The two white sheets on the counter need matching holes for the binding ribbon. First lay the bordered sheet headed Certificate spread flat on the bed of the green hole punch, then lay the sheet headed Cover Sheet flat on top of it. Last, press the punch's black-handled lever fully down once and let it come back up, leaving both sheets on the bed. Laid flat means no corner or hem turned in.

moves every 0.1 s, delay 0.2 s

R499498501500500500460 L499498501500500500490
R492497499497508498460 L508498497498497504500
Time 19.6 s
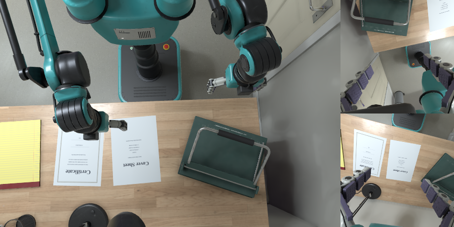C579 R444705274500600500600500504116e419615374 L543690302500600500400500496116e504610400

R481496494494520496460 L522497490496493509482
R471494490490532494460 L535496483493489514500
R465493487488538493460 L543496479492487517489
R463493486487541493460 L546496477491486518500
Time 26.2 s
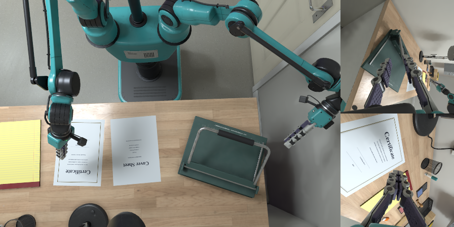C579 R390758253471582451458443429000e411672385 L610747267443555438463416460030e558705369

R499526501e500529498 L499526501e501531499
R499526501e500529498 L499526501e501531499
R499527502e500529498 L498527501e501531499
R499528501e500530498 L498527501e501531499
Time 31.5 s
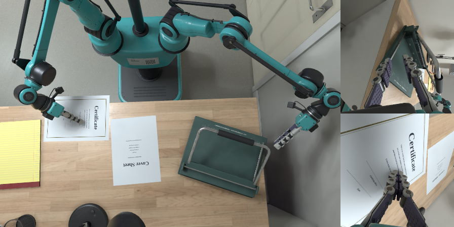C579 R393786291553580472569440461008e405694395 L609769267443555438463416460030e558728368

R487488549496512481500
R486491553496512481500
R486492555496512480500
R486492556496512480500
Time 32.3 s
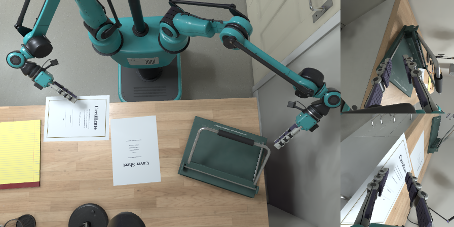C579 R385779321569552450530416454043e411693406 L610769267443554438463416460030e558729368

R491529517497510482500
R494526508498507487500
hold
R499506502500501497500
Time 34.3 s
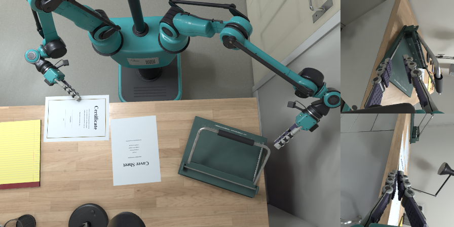C579 R387790320571522433501405469001e385698389 L610769267443555438463416460030e558728368

R499496500501500500500
R498480496506500500500
R498460491512500500500
R500442487517500501500
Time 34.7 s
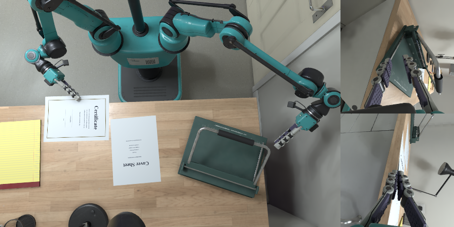C579 R387789320571523434501405468001e387697391 L609769267443555438463416460030e558729368

R502433484519501501500
R504430481519501500500
R506430477518501500500
R509432472516501499500
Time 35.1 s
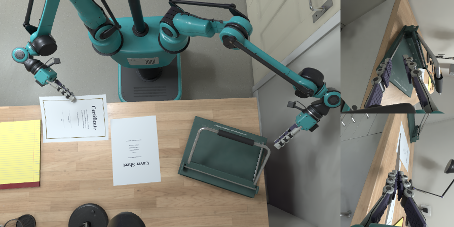C579 R387771315571537440503414449001e410693405 L610769267443555438463416460030e558728369

R512435468515501499500
R516438464512501499500
R519442461510501499500
R525447462508501499500
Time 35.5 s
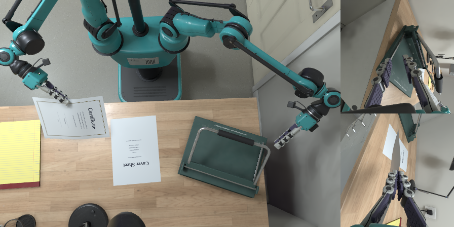C579 R391751305571548448503424435001e417693412 L609769267443555438463416460030e558728369

R530453466507501499500
R538461474505501499500
R545469482504502499500
R554478491502503499500
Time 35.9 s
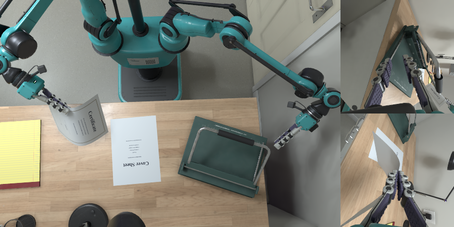C579 R400736294570552452502431428001e416693412 L609769267443555438463416460030e558728369

R561485499501503499500
R567491506500503499500
R571494510500503499500
R573496512499503499500
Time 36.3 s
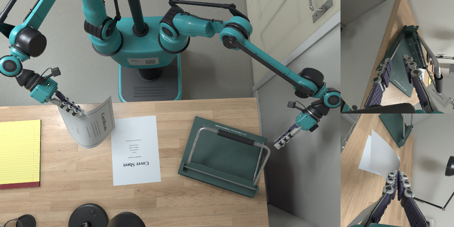C579 R418730292569554451500433426001e418694420 L610769267443555438463416460030e558728369

R573497513499503499500
R573498514499503499500
R573498514499503499500
R574498515499503499500
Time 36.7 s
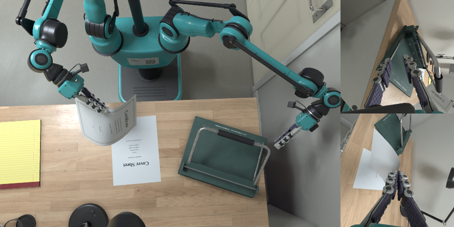C579 R441729295567554449498433426001e416697433 L610769267443555438463416460030e558728369

R574497514498503499500
R574497514498503499500
R574497514499503499500
R575497514499503499500
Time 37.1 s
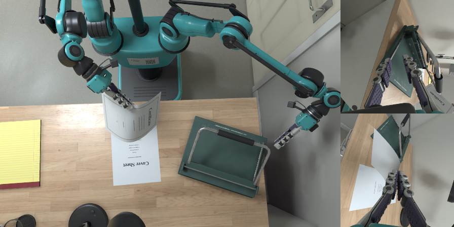C579 R465729299565553446495432427001e406700439 L610769267443555438463416460030e558728368

R575497514499503499500
R575497514499503499500
R575497514499503498500
R576496514499502498500
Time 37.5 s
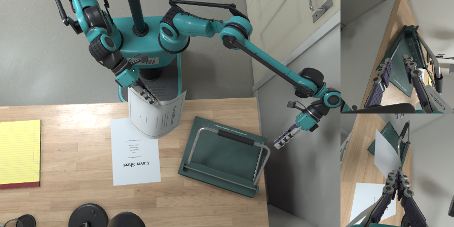C579 R488729303562553443493431428001e396698433 L609769267443555438463416460030e558728368

R576496514499502498500
R576497512499503499500
R576497509499504499500
R575497503499505499500
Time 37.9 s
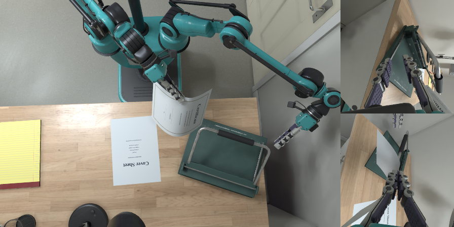C579 R511729306561553441490431428001e396695420 L610769267443555438463416460030e558728369

R575497498499505499500
R573497491500506499500
R573497486500507499500
R571498481499508499500
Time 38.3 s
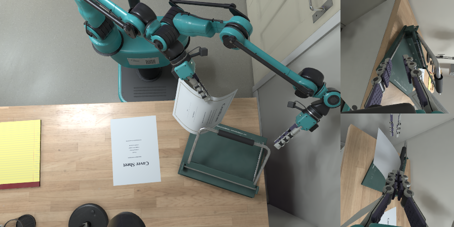C579 R535728306557552437485431430001e409693407 L610769267443555438463416460030e558728369

R569500477498508499500
R562505472496506500500
R553513467494503501500
R535528473
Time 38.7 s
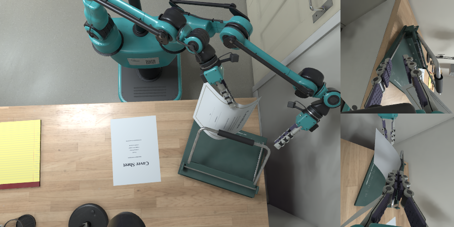C579 R557729299552552432480430432001e430695395 L610769267444555438463416460030e558728369

R517543486
R503554505502500499500
R497559521508500497500
R496561527510500497500
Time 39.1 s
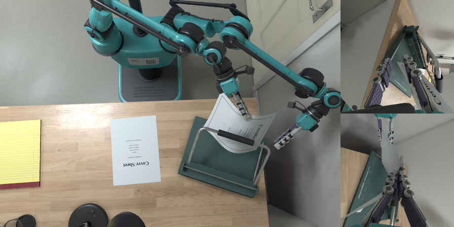C579 R566740292551549429479427435001e440699390 L610769267443555438463416460030e558728369

R497562525509500498500
R497559513503500500500
R496554498497500502500
R495543480491500504500
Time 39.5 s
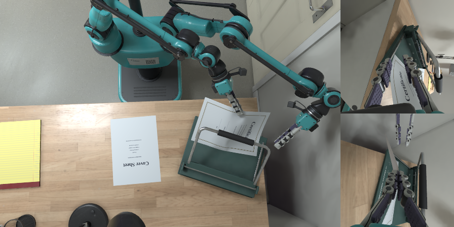C579 R565760299552553433477433429001e440699390 L610769267443555438463416460030e558728369

R493532466488500505500
R494519469490500504500
R495509480
hold
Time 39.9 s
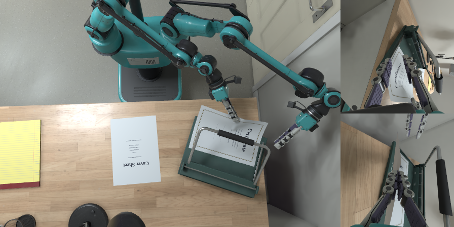C579 R564772291550548428480425437001e446703386 L610769267443555438463416460030e558728369

hold
hold
hold
hold
R498502491494501502500 L482501495
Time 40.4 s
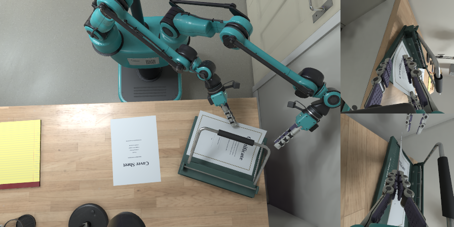C579 R563773289550547427481424438001e447703385 L610769267443555438463416460030e558728369

R498507482489501503500 L465505489
R496507478488501503500 L449509484
R496505481491500502500 L444510482
R495502487495500502500 L443510483
R496501490496500501500 L446510484500500501500
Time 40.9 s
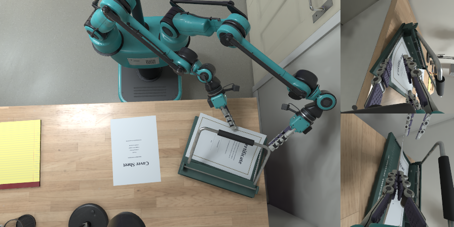C579 R563776284548541422482418446001e451706382 L599771263443554438463416460030e550721369

R496500493 L461516488
L479523492
L496525499
R500498501500500500513 L504522505
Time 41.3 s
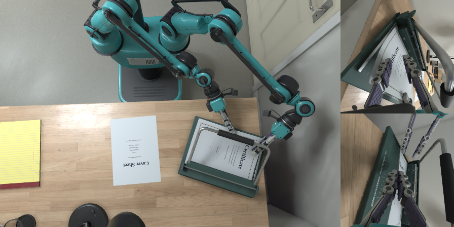C579 R562776281548538421484415450001e452707381 L584776258443554438464416460030e544716368

L505514507
hold
hold
R499498503501500500500
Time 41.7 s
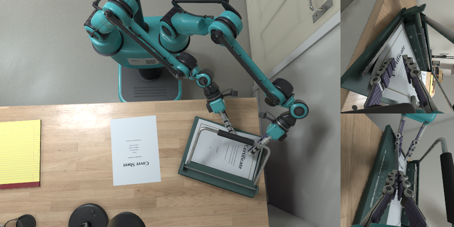C579 R562776280548538421484415450011e452707381 L585783259443554438464416460028e546718368

R498494516505500498500
R497490531511500497500 L499498501
R492483546515500495500
R485479553516500495515 L498496500
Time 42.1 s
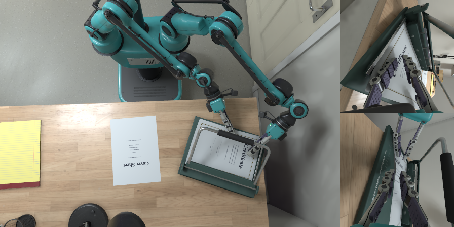C579 R562776282548540422483417447014e450705382 L585783259443554438464416460028e546718368

R473479551512499496500 L494485495
R460483546507499498530 L492474492
R451486540503498499500 L501471497
R450489536 L514475506
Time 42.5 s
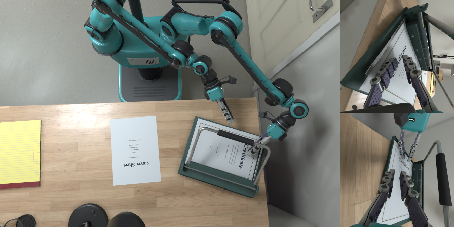C579 R557770298550549429479427435020e438698391 L585782259443554438464416460028e545718367

R463492526 L528481515
R479496515 L532485517
L524489513
hold
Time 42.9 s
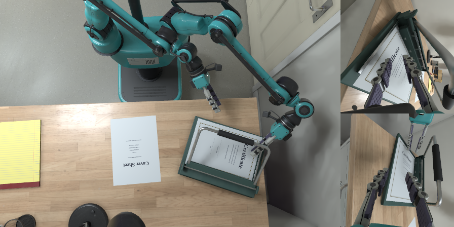C579 R543767308552550430480428434044e425694398 L589774260443554438464416460030e547718369

R498498501 L504496504
hold
hold
R499498501
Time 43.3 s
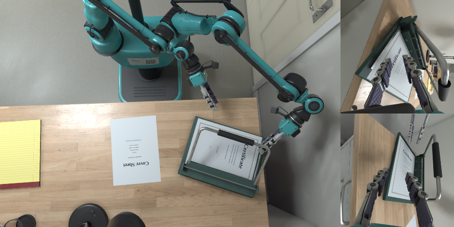C579 R542767309552550430480428434044e424694399 L594773262443554438464416460030e549719369

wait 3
R498497501
hold
hold
R499498501
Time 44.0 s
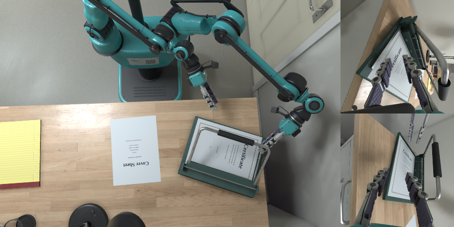C579 R542767309552550430480428434044e424694399 L594773263443554438464416460030e549719369

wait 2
R480501489503504503460 L509496504
R461504477505508506460 L519494507
R444506467507511508460 L528492509
R438508464507512509467 L531492510
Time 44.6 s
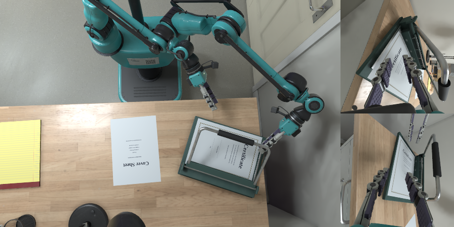C579 R540767307550551430480428433041e423694399 L595772263443554438464416460030e550720369

R436508463508513510500 L532492511
R436508463508513510500 L531492511
R436507463508514510500 L522494508
R436507463507514510500
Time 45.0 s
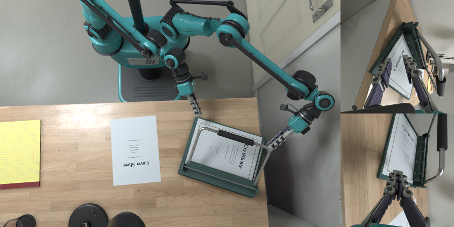C579 R521770296535561429478432430000e419693399 L605771266443554438464416460030e556726368

R435507463507514510500 L504497503
R435507463507514510500
R435507463507514511500
R436507463508513511500
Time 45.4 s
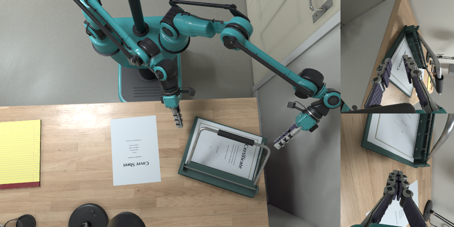C579 R501773284518570431475435428000e418693398 L610770267443554438464416460030e558729368

R436507463508513511500
R436507463508514510500
R436507464507514510500
R436507464507514510500
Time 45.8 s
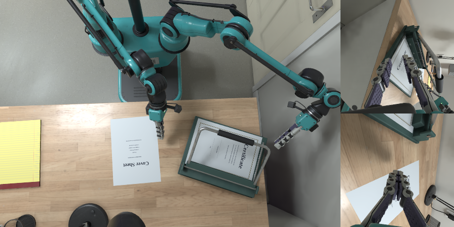C579 R481776272501577436472439426000e420694392 L610770267443554438464416460030e558729368

R439508465507513510500
R444511468506512510500
R458517477505509507500
R473523486
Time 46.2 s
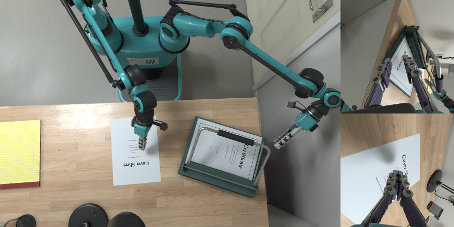C579 R462779260484581444467442425000e423696384 L610770267443554438464416460030e558729369

R487524494
R494521498500501502500
R498514500
hold
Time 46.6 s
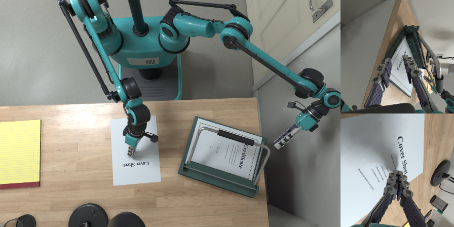C579 R453786255477582448465443426000e424698378 L610770267443554438464416460030e558729369

R499503501
hold
hold
R488503508501492499500
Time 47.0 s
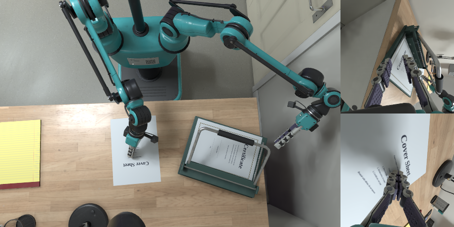C579 R453788255476581447466442426000e425698377 L610770267443554438464416460030e558729368

R477503516501484499500
R466503523501478499500
R462503526501475500500
R462503526500474500500
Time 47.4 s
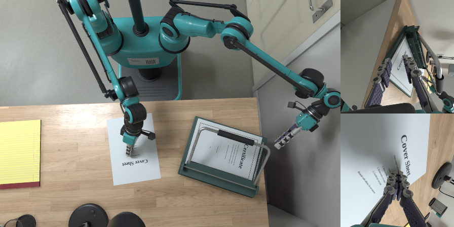C579 R449788259483582445475442422000e421696383 L610770267443554438464416460030e558729368

R462503526500474500500
R462503526500474500500
R461503526501474500500
R461503525501474501500
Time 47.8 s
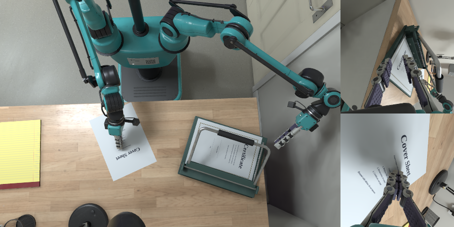C579 R437788266499581442498442419000e414693396 L610770267443554438464416460030e559729368

R461503525501474501500
R462503524500474501500
R462503524500475500500
R463503524501475500500
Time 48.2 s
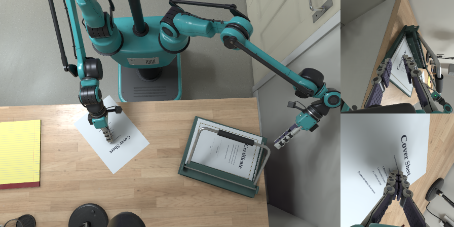C579 R426788274515581444521442421000e411693405 L610770267443554438464416460030e559729368

R463503524501474501500
R463503523501474501500
R463503522500474501500
R464503521501475501500
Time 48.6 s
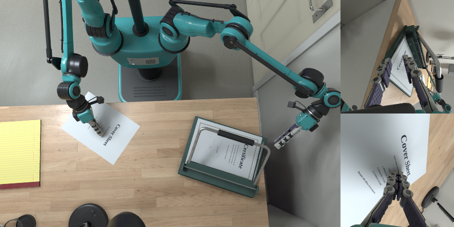C579 R415788281530581450541442430000e411693406 L610770267443554438464416460030e559729368

R465503521501475501500
R465503521501475501500
R465503520500475501500
R463503520500475501500
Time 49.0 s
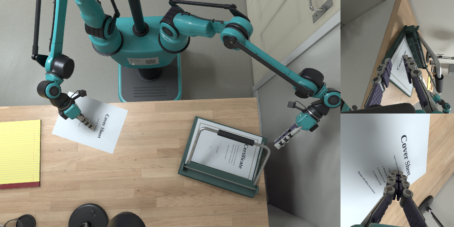C579 R404788288542581460559442444000e410693402 L610770267443554438464416460030e559729368

R463502519500477500500
R471493516500485498500
R482483513499494495540
R490478519498502490540
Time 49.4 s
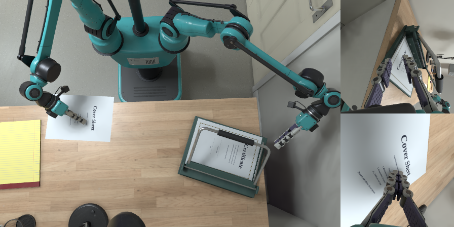C579 R393788293551581471570441460000e406693396 L610770267443554438464416460030e559729368

R493478530497508486540
R491484540496511483530
R489488547496512481500
R488491550496513480500
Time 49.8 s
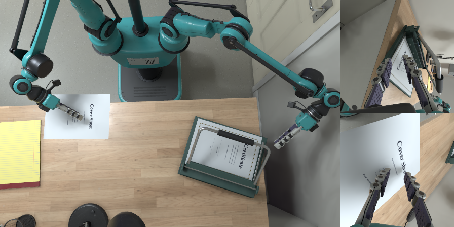C579 R391782301559573465560432458044e408693401 L610770267443554438464416460030e559729368

R488491552496513480500
R488492552496513480500
R488493552496512480500
R488499546495512480500
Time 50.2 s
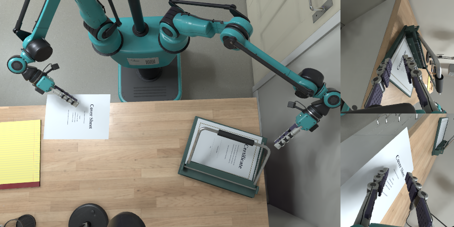C579 R387779317567557453537419455044e412693406 L610770267443554438464416460030e559729368

R489507538494512480500
R490521525492511481500
R492530513491510482500
R495526506493506487500
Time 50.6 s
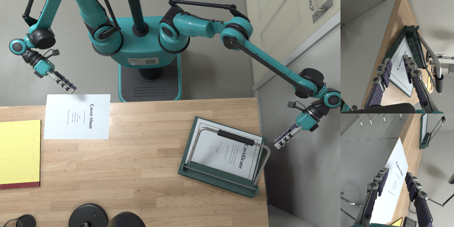C579 R384781329570539440513411457044e407693404 L610770267443554438464416460030e559729368

hold
R499506502
hold
R499500501500500500500 L500498501
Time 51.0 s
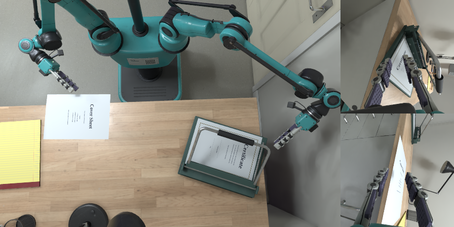C579 R383787331570527434500407463044e391695397 L610770267443554438464416460030e559729368

hold
R499499501
R500499499
R504502493
R509504485
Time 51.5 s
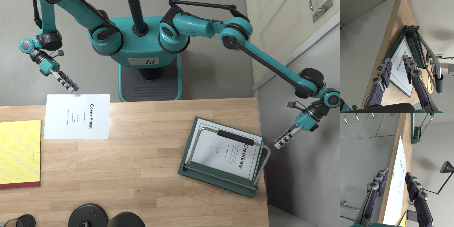C579 R383788331570527434500407463044e391696397 L610770267443554438464416460030e559729368

R513506478
R515506477500501500494
R511503482
R506498489
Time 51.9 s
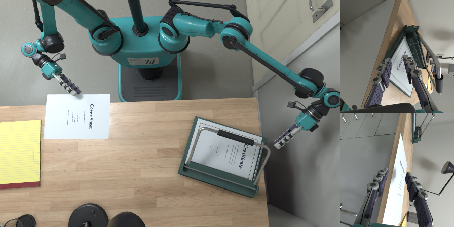C579 R386789325570527434500407462044e390696394 L610770267443554438464416460030e559729368

hold
hold
hold
R499498501500500500462
